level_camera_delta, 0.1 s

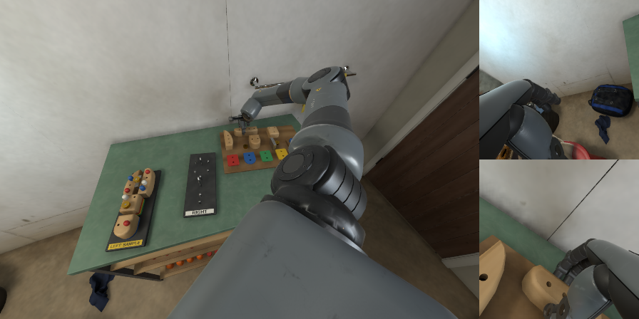R 18 589 715, 1 100 0, -14 0 99, 34, tips 17 22 123, 26 72 124, 6 73 124, -13 40 64. L -559 276 -204, 0 100 0, 79 0 -61, 96, tips 17 13 122, 29 -106 123, 6 -107 125, -18 -107 121. Base. Head -52 50. Camera 632, 0 77 64, 100 0 0

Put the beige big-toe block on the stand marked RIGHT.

R496476497500505500485t502524493i499487497m500487496r500500498 L500500500 B500500500
